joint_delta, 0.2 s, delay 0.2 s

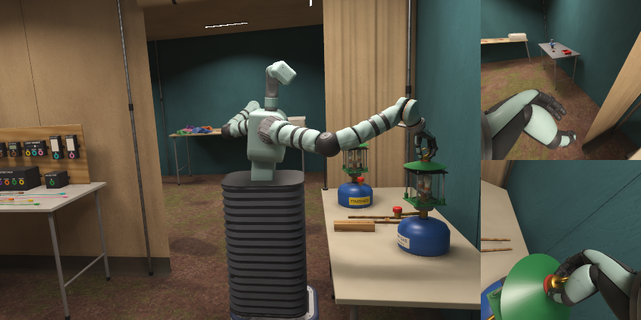R joints 64 60 -23 68 105 -95 14, 620 -373 359, -1 0 -100, 90 44 -1, 19, tips 12 23 104, 18 56 105, 3 55 105. L joints -67 23 92 115 124 -86 74, -2 621 388, 64 -19 -74, -8 -98 19, 30, tips 13 -18 104, 18 -61 105, 3 -60 105. Torso joints 262. Base. Camera 198 -1804 638, -18 97 -18, 98 17 -7

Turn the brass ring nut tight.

R492523452602353505841484t502511497i499493499m500496499 L500499500501499500500501t500500500i500500500m500499500 B500500500
